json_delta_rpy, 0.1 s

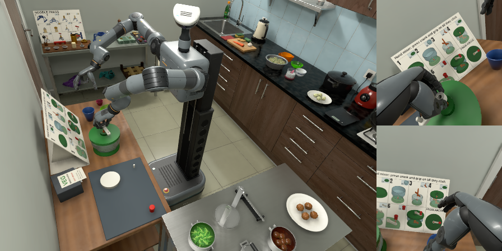R 529 -279 1053, 16 46 -88, 95 -32 0, 90, tips 17 -7 124, 28 100 125, 6 100 125, -13 40 66. L 513 -8 974, -2 -14 -99, -98 21 -1, 15, tips 19 -32 123, 25 -63 125, 6 -63 124, -14 -43 56. Base. Camera 697 1022 1892, -45 -60 -66, -86 50 12

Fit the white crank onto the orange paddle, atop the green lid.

{"left": {"grip": 0.00}}
